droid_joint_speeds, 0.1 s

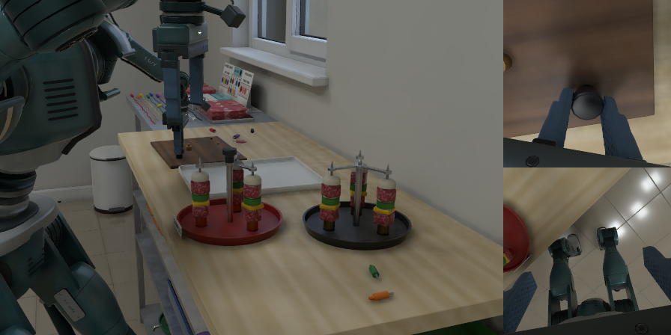R joints 117 29 -84 110 -62 98 -95, 346 -69 333, 0 0 -100, 0 -100 0, 110. L joints 66 122 -106 87 -72 55 -35, 83 682 39, 0 -1 -100, 14 -99 1, 30. Torso joints 386. Base. Camera 609 -907 499, -18 94 -30, 98 19 0

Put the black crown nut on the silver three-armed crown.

[0.00, 0.01, 0.00, 0.01, 0.00, 0.00, 0.00, 0.00, 0.04, 0.17, 0.27, 0.14, -0.12, 0.29, 0.13, 1.00, -0.001, 0.000, 0.000, 0.00]
